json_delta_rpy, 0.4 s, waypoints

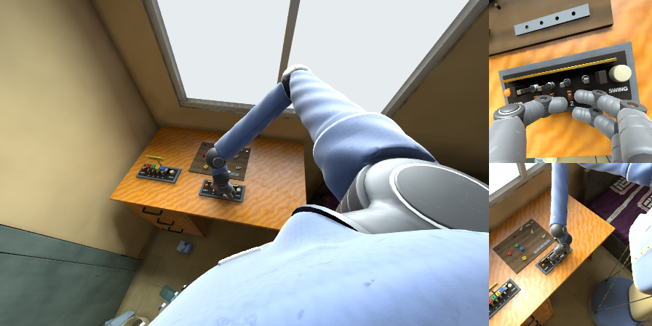R 562 -152 793, 20 -3 -98, -80 -58 -15, 9, tips 0 -17 159, 15 15 160, -15 14 160. Base. Head -30 53. Camera 122 -43 1666, 52 -30 -80, -50 -87 0

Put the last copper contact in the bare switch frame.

{"arm": {"position": {"x": 4.2, "y": -5.4, "z": 44.0}, "rotation": {"roll": -0.3, "pitch": 0.2, "yaw": 1.5}, "thumb": {"thumb_x": 0.0, "thumb_y": -0.6, "thumb_z": 0.1}, "index": {"index_x": 0.0, "index_y": 0.1, "index_z": -0.1}, "middle": {"middle_x": 0.0, "middle_y": -0.5, "middle_z": 0.0}}, "base": {"forward": 0.0, "left": -0.1, "turn_left": 0.0}}
